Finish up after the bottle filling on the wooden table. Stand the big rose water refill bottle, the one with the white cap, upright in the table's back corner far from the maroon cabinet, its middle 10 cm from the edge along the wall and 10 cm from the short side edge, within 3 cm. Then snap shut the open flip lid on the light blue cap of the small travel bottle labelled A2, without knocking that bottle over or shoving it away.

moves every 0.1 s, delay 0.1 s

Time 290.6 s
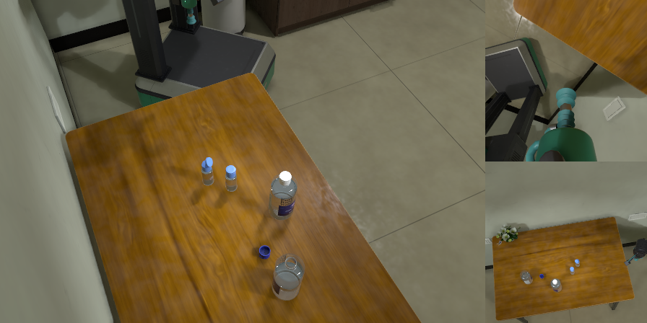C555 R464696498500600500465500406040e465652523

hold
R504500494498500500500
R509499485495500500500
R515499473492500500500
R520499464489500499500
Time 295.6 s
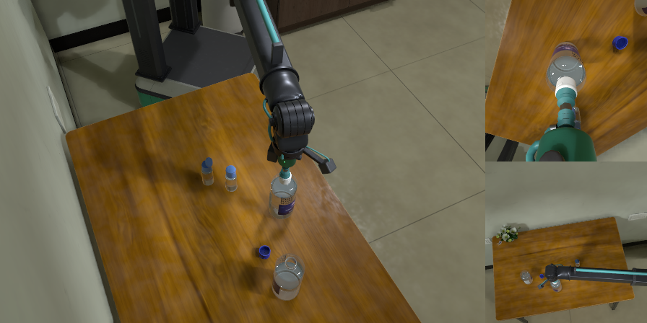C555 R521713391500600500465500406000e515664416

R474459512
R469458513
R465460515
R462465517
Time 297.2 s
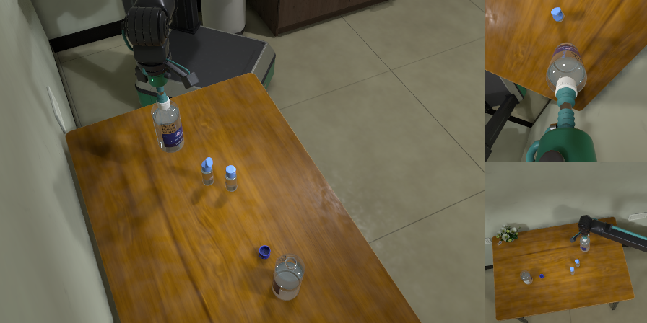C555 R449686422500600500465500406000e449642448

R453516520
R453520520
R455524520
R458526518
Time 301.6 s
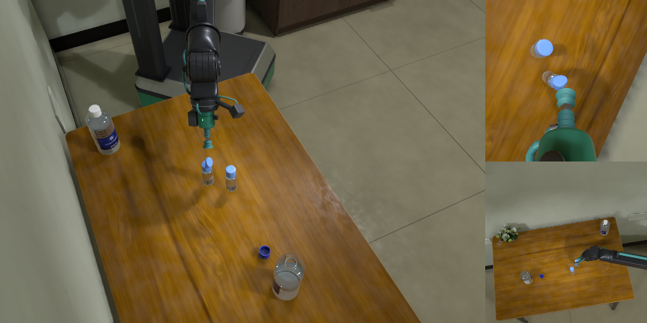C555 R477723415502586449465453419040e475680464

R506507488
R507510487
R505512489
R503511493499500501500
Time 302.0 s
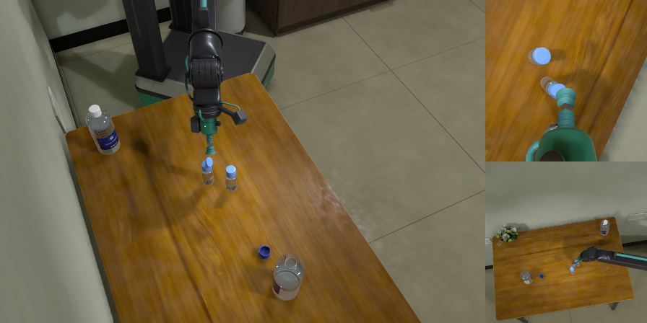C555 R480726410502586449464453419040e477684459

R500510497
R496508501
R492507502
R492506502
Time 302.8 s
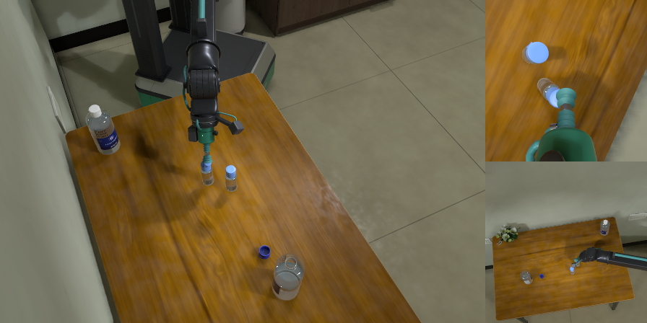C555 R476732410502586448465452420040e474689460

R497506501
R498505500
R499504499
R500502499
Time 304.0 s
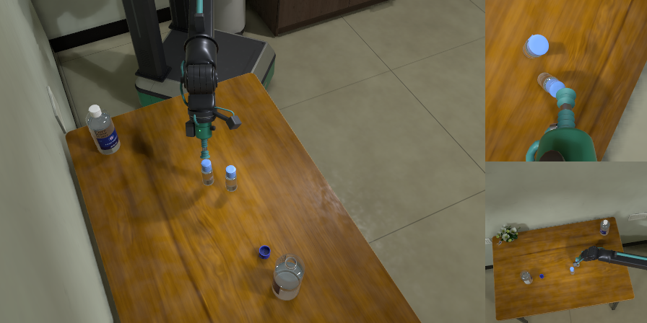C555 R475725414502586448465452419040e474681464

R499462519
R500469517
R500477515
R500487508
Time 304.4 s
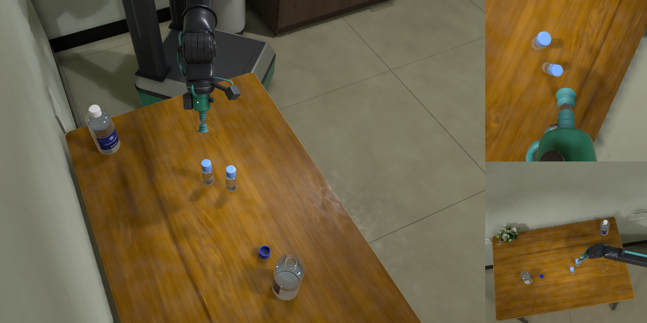C555 R475711421502586448465452420040e473669472

hold
hold
hold
hold
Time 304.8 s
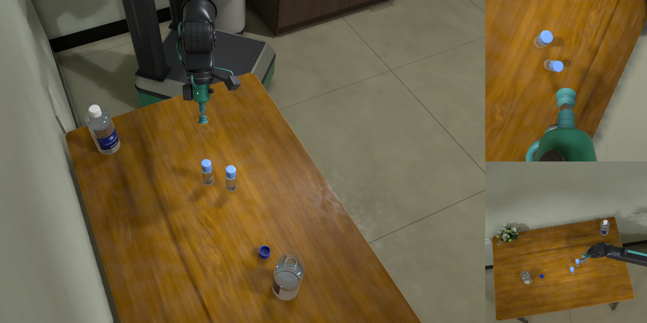C555 R475709422502586448465452419040e473668472

hold
hold
hold
hold
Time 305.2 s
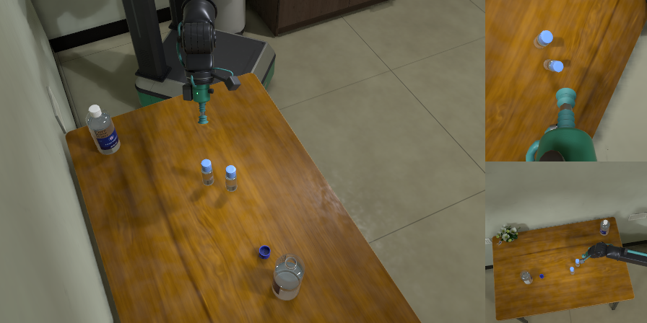C555 R475709422502586448465452420040e473668472

hold
hold
hold
hold
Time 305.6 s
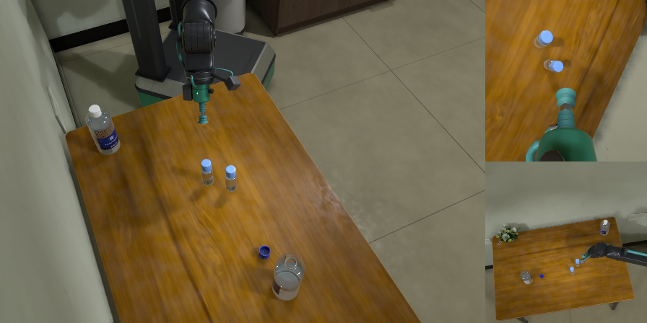C555 R475709422502586448465452420040e473668472

done
